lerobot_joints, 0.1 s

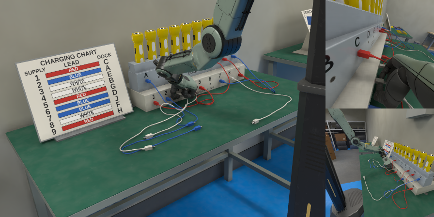R joints 14 18 53 -47 -61 125, 602 -270 22, 40 -15 -91, -35 -94 0, 3, tips 21 39 128, 25 68 130, 8 54 82, -14 50 73. Torso joints 828. Base. Camera -315 828 599, 63 -67 -40, -75 -66 -7
{"j1.pos": 14.1, "j2.pos": 18.2, "j3.pos": 52.7, "j4.pos": -46.9, "j5.pos": -60.7, "j6.pos": 125.3, "grip.pos": 3, "thumb_x.pos": 20.7, "thumb_y.pos": 39.0, "thumb_z.pos": 128.2, "index_x.pos": 24.5, "index_y.pos": 68.4, "index_z.pos": 129.7, "middle_x.pos": 8.0, "middle_y.pos": 53.9, "middle_z.pos": 82.5, "ring_x.pos": -13.5, "ring_y.pos": 50.4, "ring_z.pos": 73.2, "t1.pos": 827.9, "forward.pos": 0.0, "left.pos": 0.0, "turn_left.pos": 0.0}

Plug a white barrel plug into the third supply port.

{"j1.pos": 14.2, "j2.pos": 18.1, "j3.pos": 53.0, "j4.pos": -46.8, "j5.pos": -60.8, "j6.pos": 125.1, "grip.pos": 11, "thumb_x.pos": 22.4, "thumb_y.pos": 36.2, "thumb_z.pos": 129.4, "index_x.pos": 23.0, "index_y.pos": 78.2, "index_z.pos": 130.3, "middle_x.pos": 7.8, "middle_y.pos": 52.6, "middle_z.pos": 88.4, "ring_x.pos": -13.5, "ring_y.pos": 48.7, "ring_z.pos": 79.5, "t1.pos": 827.9, "forward.pos": -0.1, "left.pos": 0.0, "turn_left.pos": 0.0}
